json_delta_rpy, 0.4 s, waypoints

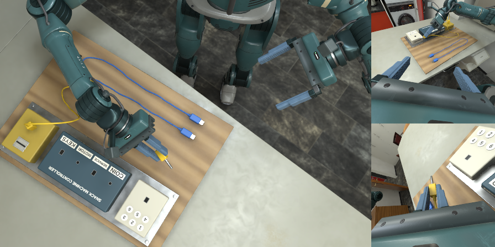R 561 -98 1160, 30 73 -62, 62 -64 -45, 17. L 357 125 1275, 47 -72 -51, -87 -46 -17, 110. Base. Camera 628 -25 2016, -18 -3 -98, -21 98 1

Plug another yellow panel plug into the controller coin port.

{"right": {"position": {"x": 28.0, "y": -32.8, "z": 44.2}, "rotation": {"roll": -0.7, "pitch": 32.9, "yaw": -32.7}, "grip": 0.00}, "left": {"position": {"x": 0.0, "y": 0.1, "z": -0.1}}, "base": {"forward": -0.1, "left": 0.2, "turn_left": 0.0}}
